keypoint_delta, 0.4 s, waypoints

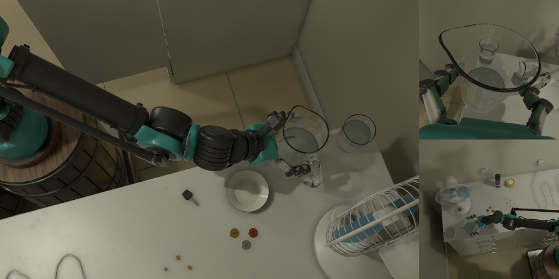R 207 973 327, 84 50 22, 25 0 -97, 111. Camera 1106, -2 95 32, 100 2 0

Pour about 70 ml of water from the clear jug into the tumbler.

R500500501509500464491500533
